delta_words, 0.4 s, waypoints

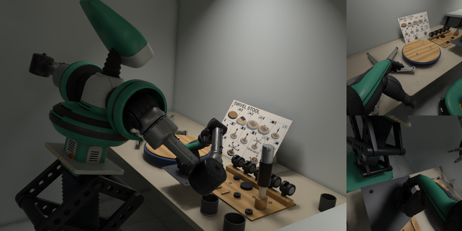R 94 650 1391, -1 100 0, -93 0 36, 40, tips 15 19 124, 24 74 126, 5 74 125, -10 42 56, -22 42 51. L -319 533 1883, 17 87 -46, -93 -1 -36, 96, tips 15 12 123, 21 -106 124, 4 -106 125, -12 -107 122, -28 -104 102. Base. Camera 761, 2 29 96, 100 -5 0

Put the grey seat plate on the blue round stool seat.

R up 3 tipaway 0 close 14t505549478i497473492m501474489r500500500l500500500 L up 1 tipaway 0 B500500500
